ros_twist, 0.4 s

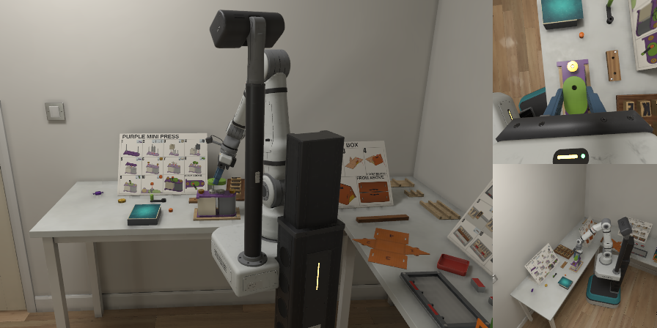R 416 108 157, 13 35 -93, 95 -32 1, 43. Base. Camera -1053 567 711, 88 -36 -30, -37 -93 1

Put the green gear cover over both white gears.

twist: {linear: {x: -0.003, y: 0.003, z: -0.004}, angular: {x: 0.01, y: 0.01, z: 0.00}}
gripper: {position: 0.034}
cmd_vel: {linear: {x: 0.000, y: 0.000}, angular: {z: 0.000}}
